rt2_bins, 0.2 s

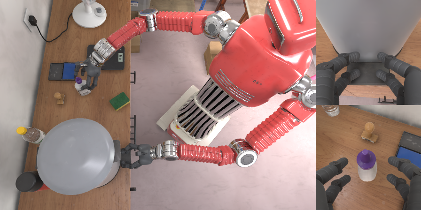R 587 -573 120, 58 -21 -78, -34 -94 0, 70, tips 18 -43 147, 18 43 147, -18 43 147, -18 -43 147. L 702 -153 73, 61 -56 -56, -67 -74 0, 30, tips 18 23 147, 18 -23 147, -18 -23 147, -18 23 147. Camera 731 -63 1065, -31 -15 -94, -67 73 11

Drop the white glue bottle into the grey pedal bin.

0 132 128 113 128 128 128 132 128 130 128 128 127 128 128 127 128 128 129 128 128 128 118 128 128 128 194 128 128 128 128 128 128 128 128 128 128 128 128
